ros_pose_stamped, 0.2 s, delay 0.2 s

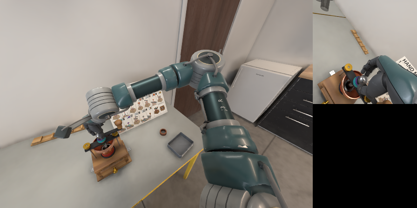R 483 0 220, 1 1 -100, 91 41 1, 28, tips 16 25 124, 24 68 125, 7 69 126, -10 40 66, -21 39 59. Base. Camera 125 -52 586, 66 -44 -61, -56 -83 0
pose: {position: {x: 0.4833, y: 0.0004, z: 0.2195}, orientation: {x: 0.543, y: 0.840, z: 0.005, w: 0.000}}
gripper: {position: 0.0282}
thumb: {thumb_x: 0.0156, thumb_y: 0.0253, thumb_z: 0.1243}
index: {index_x: 0.0236, index_y: 0.0684, index_z: 0.1252}
middle: {middle_x: 0.0066, middle_y: 0.0686, middle_z: 0.1257}
ring: {ring_x: -0.0098, ring_y: 0.0404, ring_z: 0.0661}
little: {little_x: -0.0210, little_y: 0.0390, little_z: 0.0593}
base: {forward: 0.0000, left: 0.0000, turn_left: 0.000}

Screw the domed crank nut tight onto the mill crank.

pose: {position: {x: 0.4829, y: 0.0010, z: 0.2194}, orientation: {x: 0.543, y: 0.840, z: 0.004, w: 0.000}}
gripper: {position: 0.0165}
thumb: {thumb_x: 0.0150, thumb_y: 0.0340, thumb_z: 0.1241}
index: {index_x: 0.0236, index_y: 0.0644, index_z: 0.1252}
middle: {middle_x: 0.0066, middle_y: 0.0626, middle_z: 0.1247}
ring: {ring_x: -0.0099, ring_y: 0.0404, ring_z: 0.0654}
little: {little_x: -0.0206, little_y: 0.0390, little_z: 0.0593}
base: {forward: 0.0000, left: 0.0001, turn_left: 0.000}
